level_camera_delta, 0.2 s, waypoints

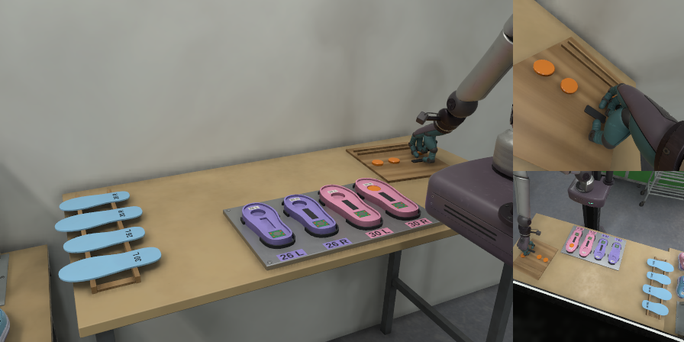R 494 549 1338, 0 100 0, -32 0 95, 14, tips 17 27 106, 17 67 108, 6 44 74, -10 40 66, -21 39 60. Base. Camera 555, 0 40 92, 100 1 0

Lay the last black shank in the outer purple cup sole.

R500500500500500500493t501505501i501495500m500500500r500500500l500500500 B500500500
